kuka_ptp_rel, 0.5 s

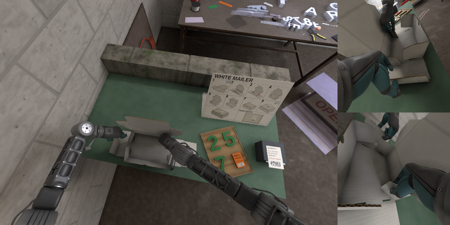R joints 3 20 -51 97 -4 -42 14, 403 -3 903, 19 -5 -98, 72 69 11, 0, tips 14 40 123, 17 52 125, 7 45 63, -10 43 54. L joints 8 33 -19 80 70 -71 -81, 447 268 911, 0 3 -100, -14 99 3, 21, tips 16 -19 106, 17 -67 108, 6 -44 75, -10 -40 66. Torso joints 596. Base. Head -5 66. Camera 220 -6 1737, 41 -4 -91, -9 -100 0

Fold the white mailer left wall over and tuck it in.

L: PTP_REL {A1 1.76, A2 0.16, A3 -0.77, A4 -3.07, A5 2.63, A6 -2.95, A7 -6.82}
L: GRIP(16.9)
L: SET_index({index_x 1.1, index_y 7.7, index_z 0.2})
